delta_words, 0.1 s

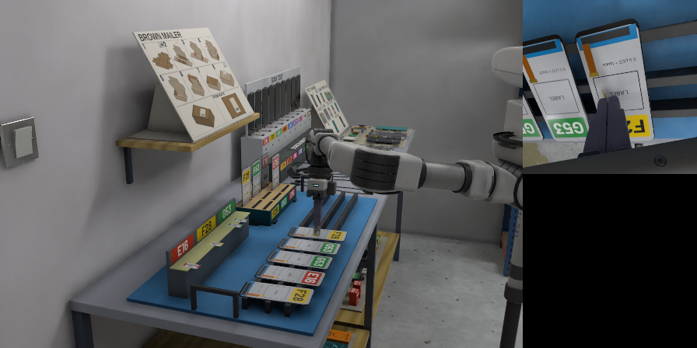R 150 554 1409, -5 98 -18, 29 19 94, 0. Camera 632, 0 28 96, 100 1 0

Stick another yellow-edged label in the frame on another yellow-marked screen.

R right 2 down 12 away 7 tipaway 10 tipright 3 open 1
